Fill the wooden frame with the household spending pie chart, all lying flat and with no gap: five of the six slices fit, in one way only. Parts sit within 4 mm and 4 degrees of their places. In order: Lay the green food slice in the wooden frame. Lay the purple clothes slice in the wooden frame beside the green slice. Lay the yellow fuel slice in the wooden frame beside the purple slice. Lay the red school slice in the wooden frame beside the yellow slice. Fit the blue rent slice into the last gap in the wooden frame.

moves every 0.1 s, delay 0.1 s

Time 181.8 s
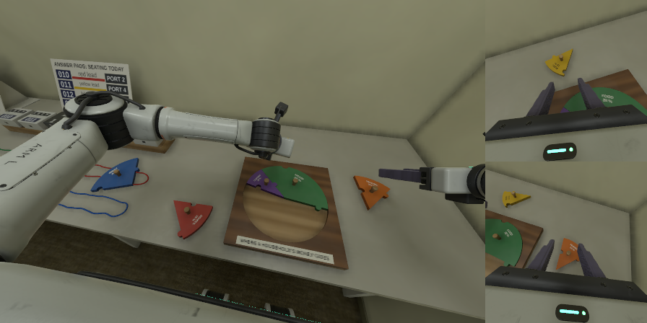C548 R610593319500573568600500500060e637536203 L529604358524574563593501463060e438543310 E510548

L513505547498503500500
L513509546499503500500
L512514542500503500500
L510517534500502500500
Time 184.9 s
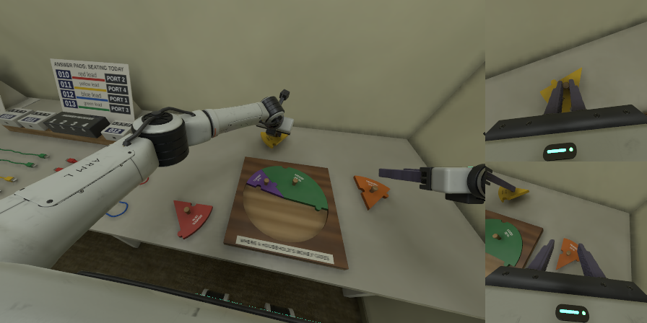C548 R610593319500573568600500500060e637536203 L539614391527577558591500458016e463550305 E510548

L500481499
L499467496500501500500
L495472482500504500500
L490486466500506500500
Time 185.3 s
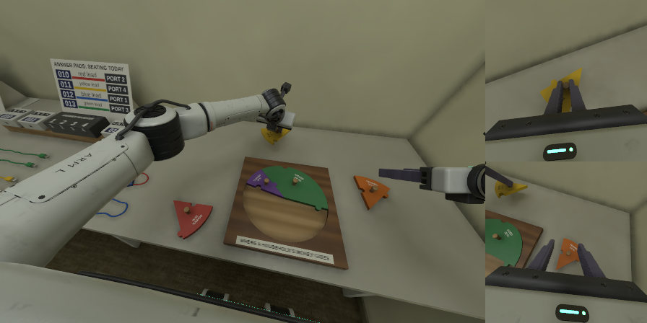C548 R610593319500573568600500500060e637536203 L539606390527576558591500458016e460546307 E510548

L487495458500507500500e456491507
L487498454499507500500
L486500452499508501500
L486500452499508501500
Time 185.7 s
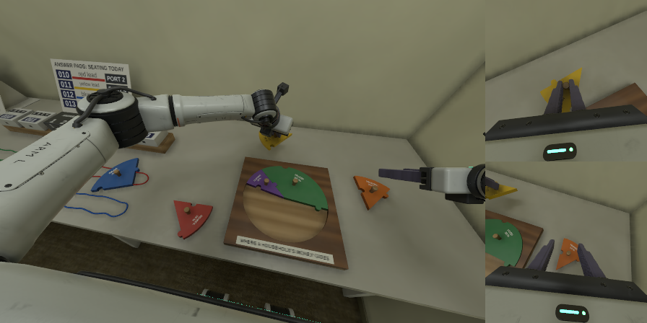C548 R610593319500573568600500500060e637536203 L534602373533576556586500449016e442542310 E510548

L486500452499508500500
L487501452499508500500e471498496
L486502452499508501500e476496496
L486502452499508501500
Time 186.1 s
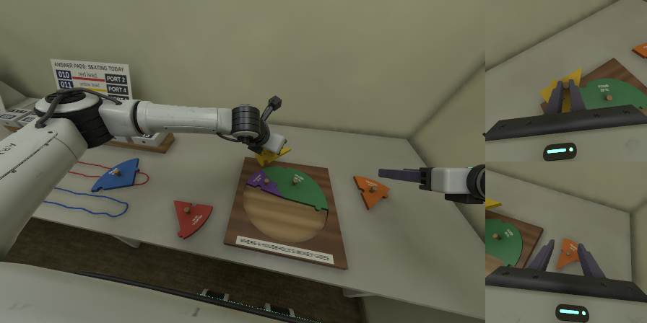C548 R610594319500573568600500500060e637536203 L528602352540576551579500439016e427542309 E510548

L487503451499508500500
L487503451499508500500
L487506453499508501500e483504494
L487510455500507501500e486504495
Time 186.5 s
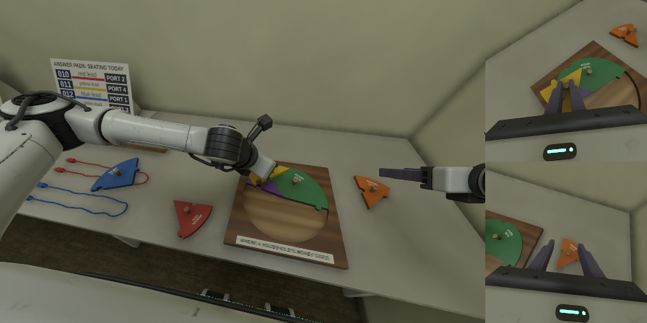C548 R610593319500573568600500500060e637536203 L522602330546576546571500430016e417542306 E510548

L491518468500505500500e491508496
L497525487e497516497
L500524498e500515498
L500519500
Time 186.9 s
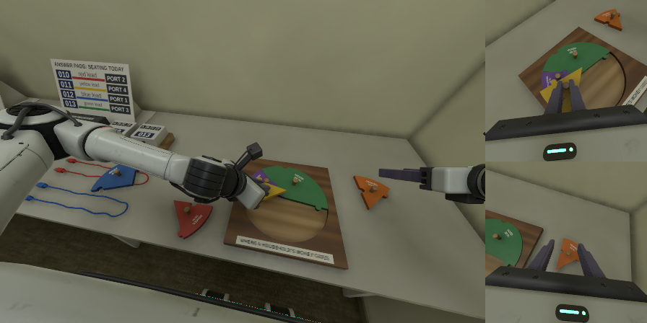C548 R610593319500573568600500500060e637536203 L518609317548576543566500425016e413546304 E510548

L500511500
hold
hold
L500501500
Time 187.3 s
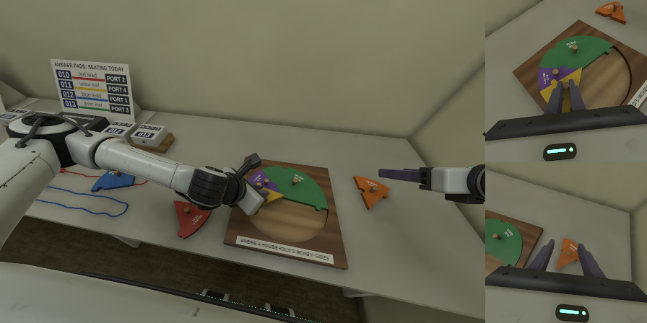C548 R610594319500573568600500500060e637536203 L518615317548576543566500425016e413550304 E510548

L500502500
L500503500
L500503500
L500505499
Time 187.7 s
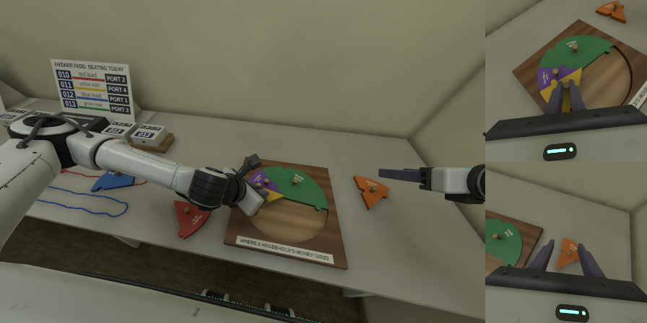C548 R610593319500573568600500500060e637536203 L518616317548576543566500425016e413551303 E510548

L500506499
L500505500
L500504501
L500504500
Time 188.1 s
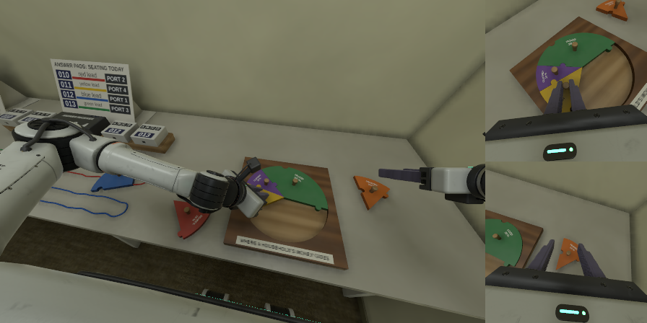C548 R610593319500573568600500500060e637536203 L518618317548576543566500425016e413552303 E510548

L500503500
hold
hold
L500502500500501500519
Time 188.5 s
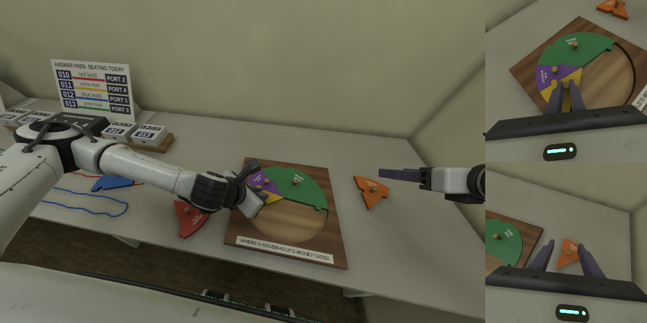C548 R610593319500573568600500500060e637536203 L518619317549576543566500425016e413553303 E510548

hold
L499502500500500501500
hold
hold
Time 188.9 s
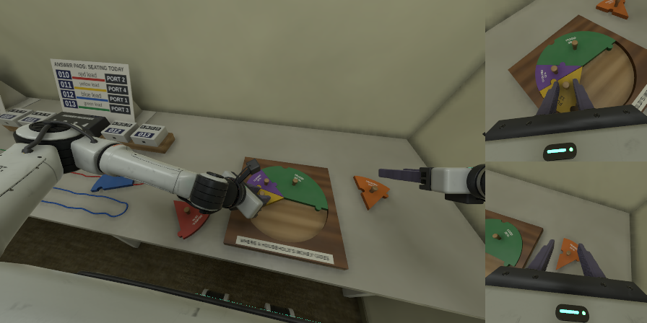C548 R610594319500573568600500500060e637536203 L518620317549576542565500424035e413553303 E510548

hold
L497491497
L492475493
L489468494499497500500e492478501
L489471499499491500500
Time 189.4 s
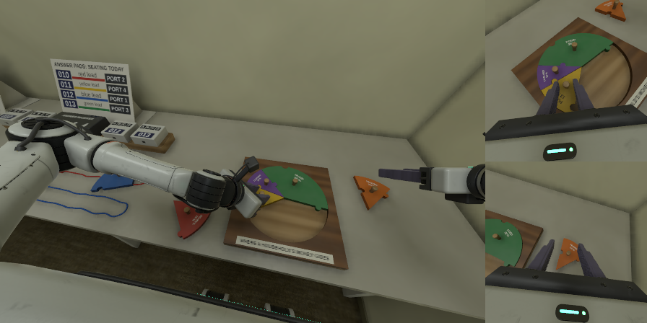C548 R610594319500573568600500500060e637536203 L516614315549576543565500424035e411550303 E510548

L492479505499486501525
L494489510498484502500
L495495513498483501500
L496498514499482501500
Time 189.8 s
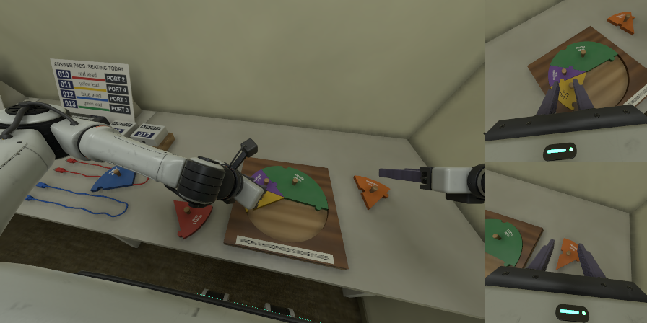C548 R610593319500573568600500500060e637536203 L512604317539578549578500438044e414545305 E510548

L496500513499482501500
L496500512498482501500e520498506
L493500510498482501500e518498505
L491500508499482501500
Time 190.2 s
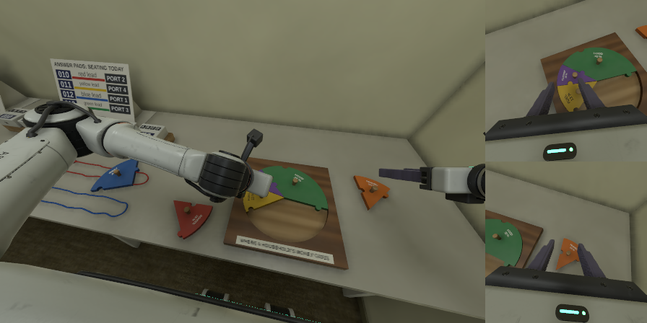C548 R610593319500573568600500500060e637536203 L510604323524580556592499462060e423545307 E510548

L489501504498482501500
L486500502498483501500
L483500498498483500500e510500500
L481500495499482500500e507493502
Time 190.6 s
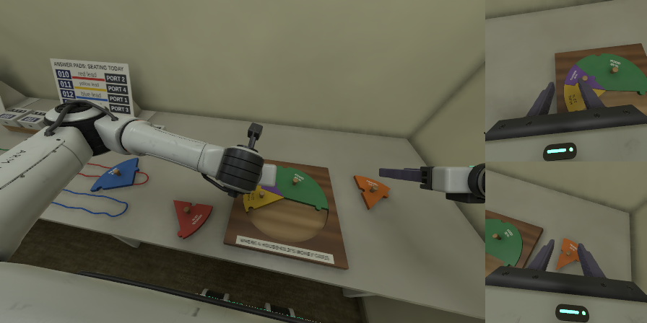C548 R610593319500573568600500500060e637536203 L505604325507582557599500488060e429546308 E510548

L479501492499482500500e507489502
L476501489498482500500e502487502
L473500486498482500500e501486501
L470500483498483500500e498484500
